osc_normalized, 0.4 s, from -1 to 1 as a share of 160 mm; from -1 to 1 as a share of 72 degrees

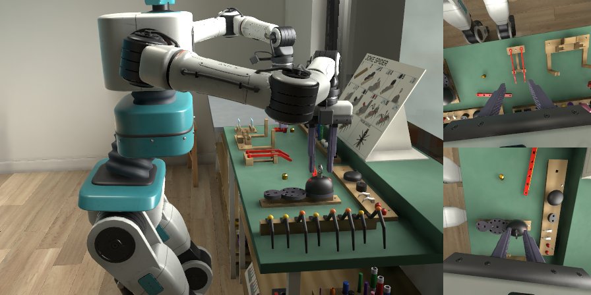R 456 -116 97, 0 0 -100, 99 -11 0, 34. L 410 192 138, 0 0 -100, -2 100 0, 64. Base. Camera 161 -1146 497, 4 95 -31, 100 -5 -2

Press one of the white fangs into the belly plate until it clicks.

[-0.001, -0.001, 0.039, 0.000, 0.000, 0.000, 0.48, 0.000, 0.000, 0.000, 0.000, 0.000, 0.000, 0.00, 0.000, 0.000, 0.000]
